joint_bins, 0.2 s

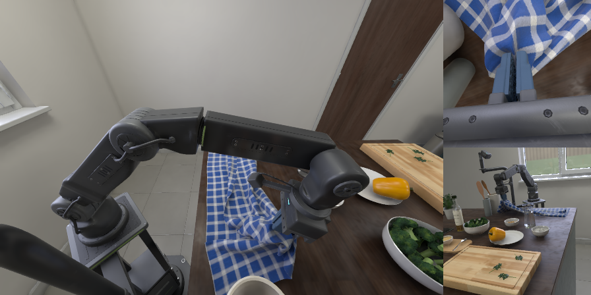R joints 50 43 57 3 92 12, 302 -426 146, -9 19 -98, 88 47 0, 4. Camera 83 -440 492, 59 55 -59, 69 -73 0

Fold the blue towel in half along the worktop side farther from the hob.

128 128 128 128 128 128 18
